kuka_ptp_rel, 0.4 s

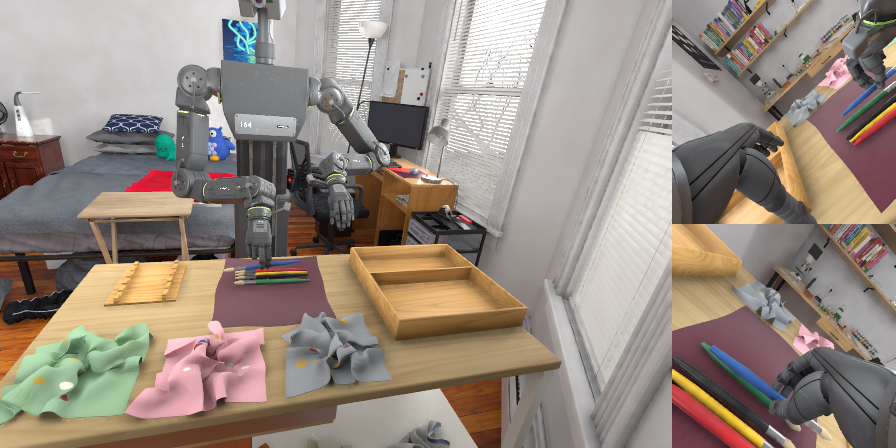R joints 12 8 -43 101 -15 -77 47, 469 -22 56, 5 0 -100, 100 -3 5, 8, tips 12 28 105, 21 48 105, 5 50 105, -8 35 51, -18 34 46. L joints -18 48 -29 141 -15 -65 59, 360 197 128, 26 0 -97, -97 0 -26, 81, tips 13 10 103, 18 -89 104, 3 -90 105, -11 -90 102, -24 -88 86. Torso joints 821. Base. Camera 1273 -71 499, -89 26 -37, 25 96 8

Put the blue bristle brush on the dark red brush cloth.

R: PTP_REL {A1 0.75, A2 -2.24, A3 -0.71, A4 -4.23, A5 -0.17, A6 1.01, A7 0.62}
R: GRIP(0.0)
